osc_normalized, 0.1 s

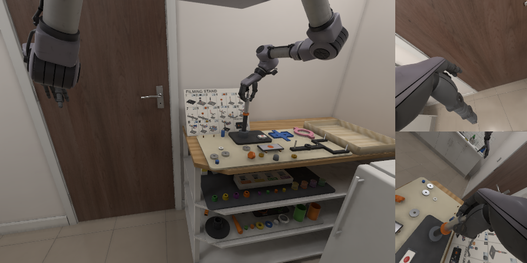R 377 -443 249, 2 -1 -100, 27 96 0, 17, tips 15 29 124, 22 61 125, 5 61 125, -12 43 55, -28 40 51. L 592 424 272, 0 0 -100, -100 0 0, 96, tips 15 12 123, 26 -105 124, 5 -106 125, -16 -106 122, -40 -102 103. Base. Camera -395 246 471, 83 -41 -38, -44 -90 1

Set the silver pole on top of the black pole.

[0.003, -0.001, -0.003, 0.001, 0.000, -0.243, 0.96, 0.000, 0.000, 0.000, 0.000, 0.000, 0.000, 0.000, 0.000, 0.000, 0.000, 0.000, 0.000, 0.000, 0.000, 0.000, 0.000, 0.000, 0.000, 0.000, 0.000, 0.000, -1.00, 0.000, 0.000, 0.000, 0.000, 0.000, 0.000, 0.000, 0.000, 0.000, 0.000, 0.000, 0.000, 0.000, 0.000, 0.000, 0.000, 0.000, 0.000]
